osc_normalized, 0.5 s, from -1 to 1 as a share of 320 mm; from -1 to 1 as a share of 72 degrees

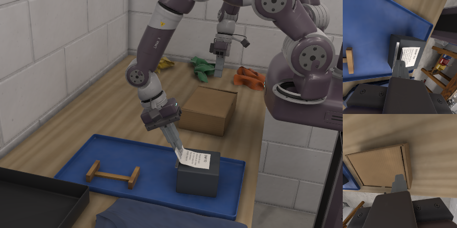R 346 -301 938, 1 30 -95, -2 -95 -30, 0. L 351 251 921, -47 -8 -88, -87 -13 48, 0. Base. Camera 115 1182 1476, 24 -87 -44, -95 -29 6

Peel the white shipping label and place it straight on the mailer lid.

[-0.001, 0.000, 0.000, 0.000, 0.000, 0.000, 1.00, -0.102, -0.046, 0.195, 0.005, -0.022, 0.029, 1.00, 0.000, 0.000, 0.000]
